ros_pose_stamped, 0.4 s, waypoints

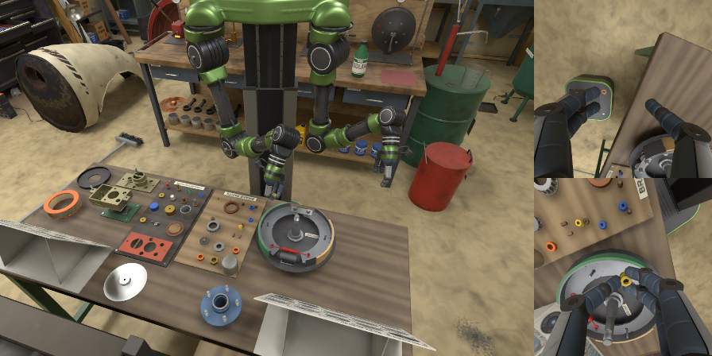R 418 39 159, -1 -1 -100, -86 51 0, 1, tips 0 -10 144, 12 11 147, -12 6 146. L 306 454 168, 1 -1 -100, 100 0 1, 61, tips 0 40 145, 12 -39 147, -12 -39 147. Base. Camera 1226 71 998, -73 -5 -68, -6 100 -1
right_pose: {position: {x: 0.4179, y: 0.0389, z: 0.1590}, orientation: {x: 0.497, y: -0.868, z: 0.002, w: 0.005}}
right_gripper: {position: 0.0013}
right_thumb: {thumb_x: 0.0000, thumb_y: -0.0098, thumb_z: 0.1443}
right_index: {index_x: 0.0115, index_y: 0.0109, index_z: 0.1468}
right_middle: {middle_x: -0.0115, middle_y: 0.0064, middle_z: 0.1456}
left_pose: {position: {x: 0.3065, y: 0.4539, z: 0.1681}, orientation: {x: 0.705, y: 0.709, z: 0.000, w: 0.004}}
left_gripper: {position: 0.0614}
left_thumb: {thumb_x: 0.0000, thumb_y: 0.0397, thumb_z: 0.1455}
left_index: {index_x: 0.0115, index_y: -0.0388, index_z: 0.1466}
left_middle: {middle_x: -0.0115, middle_y: -0.0388, middle_z: 0.1465}
base: {forward: 0.0000, left: 0.0000, turn_left: 0.000}

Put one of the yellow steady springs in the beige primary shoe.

right_pose: {position: {x: 0.5103, y: 0.1822, z: 0.1933}, orientation: {x: 0.643, y: -0.766, z: 0.002, w: 0.002}}
right_gripper: {position: 0.0002}
right_thumb: {thumb_x: 0.0000, thumb_y: -0.0037, thumb_z: 0.1417}
right_index: {index_x: 0.0115, index_y: 0.0023, index_z: 0.1433}
right_middle: {middle_x: -0.0115, middle_y: 0.0031, middle_z: 0.1442}
left_pose: {position: {x: 0.3065, y: 0.4538, z: 0.1681}, orientation: {x: 0.705, y: 0.709, z: 0.000, w: 0.005}}
left_gripper: {position: 0.0619}
left_index: {index_x: 0.0115, index_y: -0.0389, index_z: 0.1466}
left_middle: {middle_x: -0.0115, middle_y: -0.0395, middle_z: 0.1465}
base: {forward: 0.0000, left: 0.0002, turn_left: 0.000}
